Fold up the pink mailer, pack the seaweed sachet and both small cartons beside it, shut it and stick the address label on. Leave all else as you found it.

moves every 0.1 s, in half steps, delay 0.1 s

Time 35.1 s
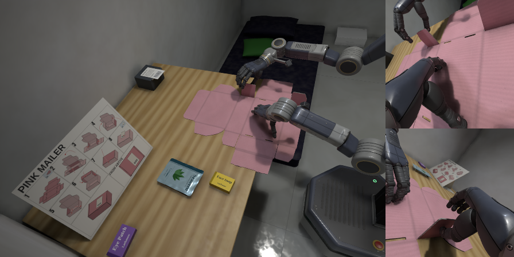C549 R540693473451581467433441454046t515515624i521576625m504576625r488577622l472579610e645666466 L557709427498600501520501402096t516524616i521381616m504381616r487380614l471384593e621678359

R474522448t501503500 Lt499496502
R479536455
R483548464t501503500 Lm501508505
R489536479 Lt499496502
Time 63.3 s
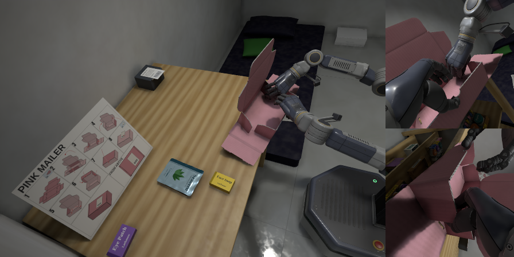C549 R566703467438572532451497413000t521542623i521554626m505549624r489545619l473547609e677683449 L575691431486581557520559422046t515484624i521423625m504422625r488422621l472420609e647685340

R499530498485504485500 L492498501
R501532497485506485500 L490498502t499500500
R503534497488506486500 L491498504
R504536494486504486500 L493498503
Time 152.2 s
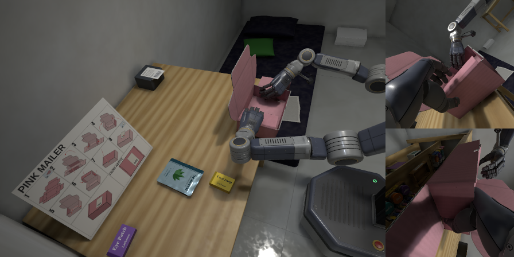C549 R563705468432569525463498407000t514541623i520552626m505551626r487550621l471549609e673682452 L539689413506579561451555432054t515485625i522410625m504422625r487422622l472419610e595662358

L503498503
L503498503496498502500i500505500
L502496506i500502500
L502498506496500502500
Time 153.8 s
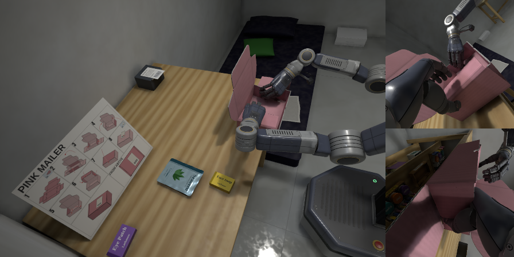C549 R562705468432569525463498407000t514541623i520552626m505551626r487550621l471549609e673682452 L541688417500585553452546425058t514490624i521417625m504417625r487417622l472414610e598665360

L498514505493496503500
L495516504491496504500
L498516505492498506500
L498516505492498506500
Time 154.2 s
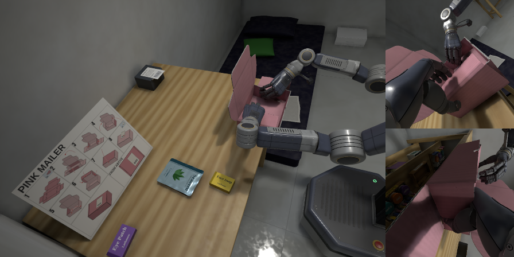C549 R562705468432569525463498407000t514541623i520552626m505551626r487550621l471549609e673682452 L540691418496588547452540422058t514490624i521417625m504417625r487417622l472414610e599665361

L498518505491498504500
L496518506491498504500
L496518506491496504500
L497512503493498503500
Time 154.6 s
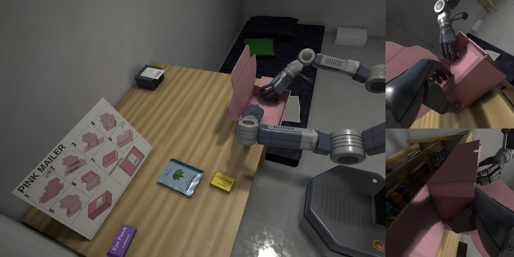C549 R562705468432569525463498407000t514541623i520552626m505551626r487550621l471549609e673682452 L539694419493591541452533419059t514490624i521416625m504417625r487417622l472414610e599665361

hold
L500502500
hold
L501502502501498502500t501497500m500502500r500502500l500501500
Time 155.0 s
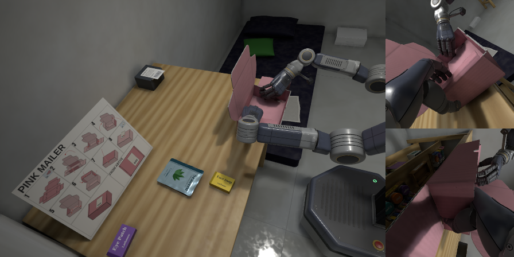C549 R562705468432569525463498407000t514541623i520552626m505551626r487550621l471549609e673682452 L539696419491592538452530417059t514490624i521416625m504417625r487417622l472414610e599665361

L499512498502498510500t501495500m500505500r500505500l500504500
L500526494502498521500
L498530494502496525500t500496500m500505500r500505500l500503500
L497524497504496524500t500496500m501500500r500506500l500503500
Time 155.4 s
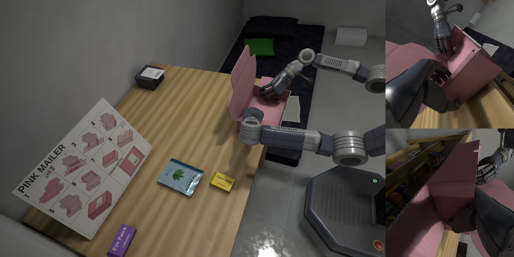C549 R562705468432569525463498407000t514541623i520552626m505551626r487550621l471549609e673682452 L538698418483590539451527417053t515486624i521416625m504420625r487421622l473418610e603668360

L497514497503498518500t500496500m500499500r500506500l500503500
L499510498501500513500t500496500r500506500l500503500
L499506498501500508500t500496500r500506500l500503500
L498502496t500496500r500501499l500503500
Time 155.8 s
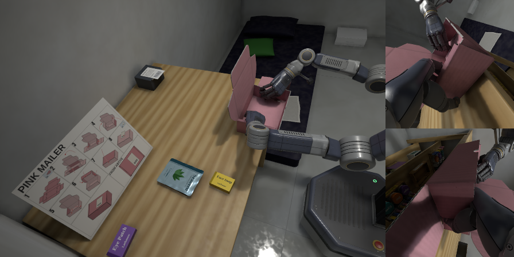C549 R562705468432569525463498407000t514541623i520552626m505551626r487550621l471549609e673682452 L537702418470586541449522417049t515482624i521416625m504420625r487427622l473421610e608672358

L496502495t500496500l500503500
L496502495t500496500l500503500
L498500494t499496500i500501500r501501500l500503500
L498498494t499496500i500501500r501500500l500504500
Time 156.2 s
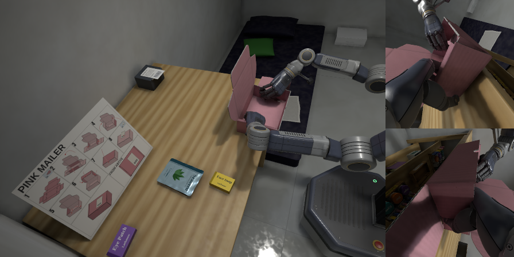C549 R562705468432569525463498407000t514541623i520552626m505551626r487550621l471549609e673682452 L537702417469585542449522417045t516477625i521415625m504419625r487426622l473425610e608672358

L496498495t500496500i500501500l500504500
L495498493t500496500i500501500m500501500l500504500
Lt500496500i500501500m500501500r500501500l500505500
L495498493t500496500i500501500m500501500r500501500l500505500
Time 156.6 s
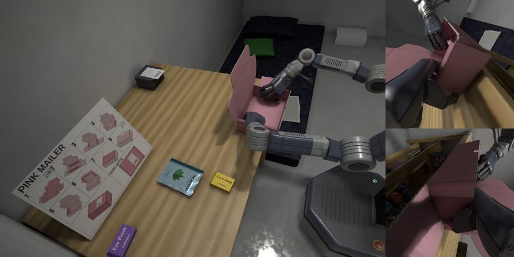C549 R562705468432569525463498407000t514541623i520552626m505551626r487550621l471549609e673682452 L536702417469586541448521417042t515472624i521414625m504418625r488424622l473429610e608672358

Lt500497500i500501500m500501500l500506500
Lt500497500m500501500l500501500
Lt500497500i500501500
Lt500497500l500500499
Lt500497500
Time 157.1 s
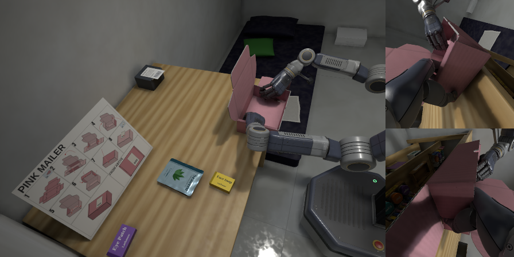C549 R563705468432569525463498407000t514541623i520552626m505551626r487550621l471550609e673682452 L536702416469586541448521417037t515467625i521412625m504417626r488423622l473432610e608672358

Lt500497500m500501500r500501499
Lt500501499r500498499l500493500
Lt500497498i500504500m500502499l500487500
Lt500493497i500507500m500504499
Lt501490497i500508500r500501500
Ll500499500
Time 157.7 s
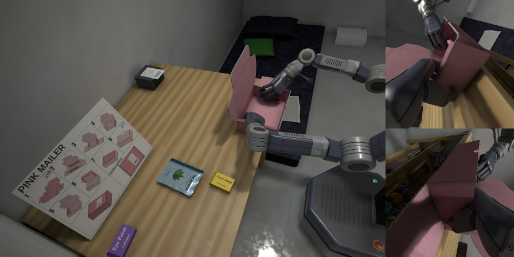C549 R562705468432569525463498407000t514541623i520552626m505551626r487550621l471549609e673682452 L536702416469586541448521417036t515465623i521412625m504416626r487421621l472422609e608672358

Lt501493498m500504499
hold
hold
L498498496t501492497i499508500m500505499
L498500496t501488496i499510500m500506499
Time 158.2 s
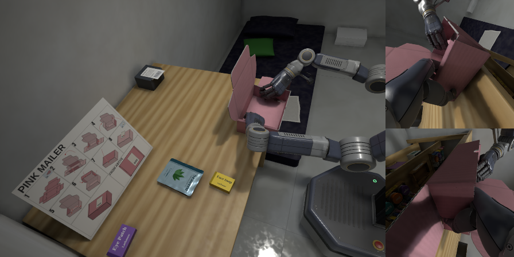C549 R562705468432569525463498407000t514541623i520552626m505551626r487550621l471549609e673682452 L536702416469586541449521417032t515462623i521413625m504417625r487422621l473419609e608672358

Lt501488496i499511500
Lr500501500
hold
hold
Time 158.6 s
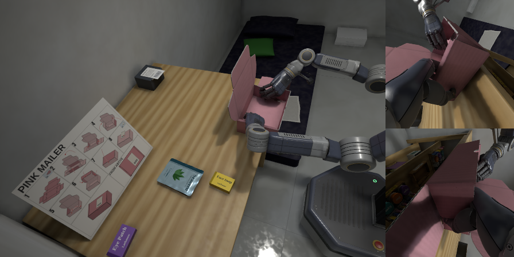C549 R562705468432569525463498407000t514541623i520552626m505551626r487550621l471549609e673682452 L536702416469586541449521417030t515461623i521414625m504418625r487422621l473419609e607672358

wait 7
Rt505532483i498477489r501496498 L503494501500500496500t501495498i500505500m500503500
Rt505529486i498479491m499491495 L503490503499500492500t501500500i500500501m500501500r500501500
Rt504526487i498480491m499492495 L504488505498500490500t500501500i500498500m500498500r500498500l500498500
R507524495501500502500t504525489i498481492r501497499l502499500 L507488506500502489500t500502500i500497500m500497500r500497500l500497500
R503526497t504525489i497482492m501493496 L508488508500502489500t500502500i500496500m500496500r500495500l500496500
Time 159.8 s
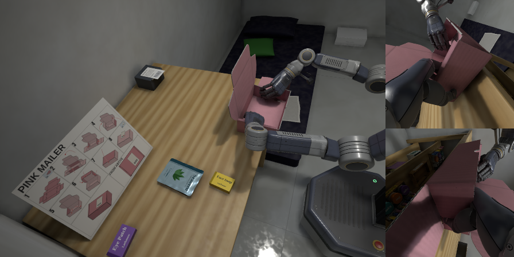C549 R563705468432569525463498407000t515540624i522552626m503551625r488550621l471549609e673682452 L536701416473587540450523417034t516464624i521413626m504417625r487422621l472419609e606671358

R501528497t504524490i498483493 L506488508500502489500t500510500i500494500m500494500r500494500l500496500
R499528498t504523490m501494497 L506490508499502492500t500520500r500497500
R498530501 L506490508499502492500t500522499m500499500r500501500l500501500
R494532502t504523491i502484494 L505492507498502490500t500515500i500502500m500503500
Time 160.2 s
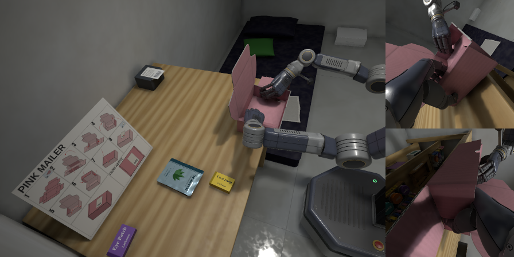C549 R563705468432569525463498407000t513539624i517551626m503551625r488550622l472549609e673682452 L538698417480589541450527417052t515476624i521407626m504411625r487416621l472414609e604669359

R494532502 L503492507500500489500t500505500i500505500m500506500l500502500
R495532504 Lt500499501i500506500m500506500
L499500503499500498500i500506500m500505500
Lt500498500i500506500
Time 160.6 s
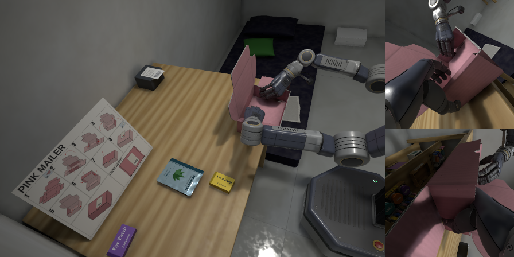C549 R562706468433570526462498407000t513538624i517551625m503550625r488549621l472549609e673682452 L539696418486590541452530418061t515489624i521411626m504416625r487418621l473416609e602667360

R495532504 L497502503i500506500
hold
hold
Rt505523491r500498499
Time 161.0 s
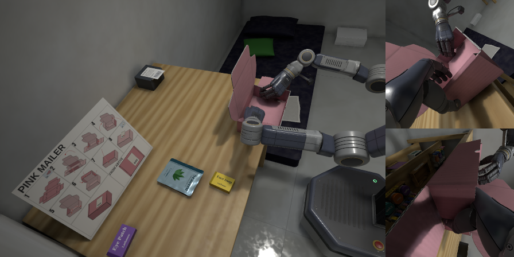C549 R562706468433570526462498407000t513538624i517551625m503550625r488549621l472549609e673682452 L539696418486590540452529418054t515487624i521418626m504419625r487418621l473416609e602667360

hold
L497504503
L493506505
hold
hold
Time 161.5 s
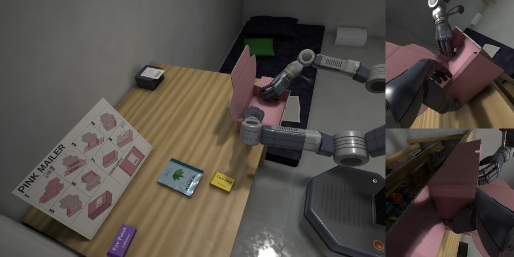C549 R562706468433570526462498407000t513538624i517551625m503550625r488549621l473549609e672682452 L539697419486590540452530418054t515487624i521418626m504419625r487418621l473416609e601667360

hold
Rt504521492i503486495m501496498
Rt504518494i503488496
Rt503516494i502489496m501497498r500499500
Rt502515495i499490496
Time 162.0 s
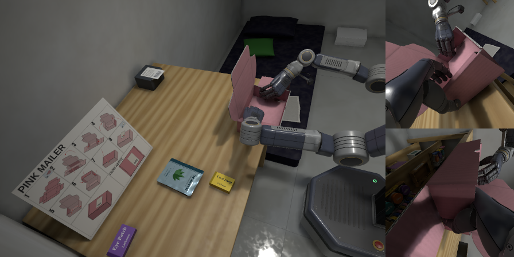C549 R562705468433569526462498407000t514538624i521551626m504550625r488549621l473549609e672682452 L539697419486590540452529418054t515487624i521418626m504419625r487418621l473416609e601667360

Rt502514496i499491497m500498499
Rt502513496
Ri499492497
Rt502513496
hold
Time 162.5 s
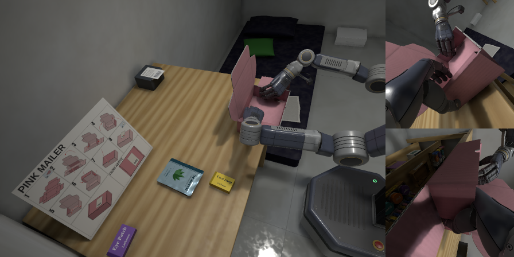C549 R562706468432569526462498407000t514537624i521550626m504550624r488549622l473549609e672682452 L538697419486590540452529418054t515487624i521418626m504419625r487418621l473416609e601667360

Rt502512496i499493497
hold
hold
hold
